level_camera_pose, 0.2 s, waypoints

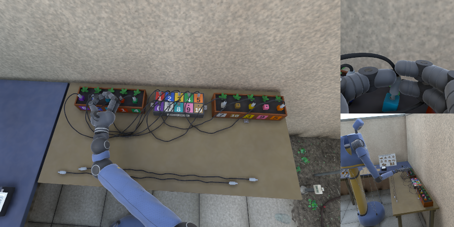R -330 787 456, -8 2 100, 99 -14 8, 0, tips 0 -13 158, 15 6 158, -15 13 161. Base. Camera 927, -1 91 41, 100 1 0
R417697364492502600599486508000t500500500i500500500m500500500 B500500500

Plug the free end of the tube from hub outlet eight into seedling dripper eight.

R418698364492503600599486508000t500514491i500492495m500485493
